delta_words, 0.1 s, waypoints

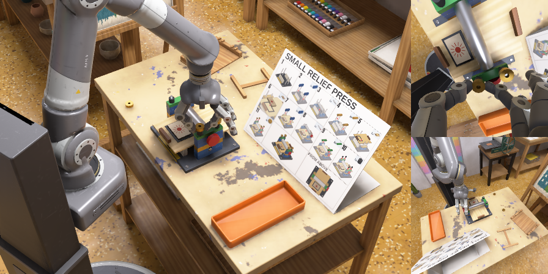R -19 1157 1202, 0 100 0, 100 0 9, 21, tips 0 -25 175, 30 99 174, 0 19 177, -30 94 176. Base. Camera 1305, 0 71 71, 100 0 0

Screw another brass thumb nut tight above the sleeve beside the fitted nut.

R right 1 up 1 away 1 cw 24 close 14t500509497i500496502m500489496r500500500 B500500500
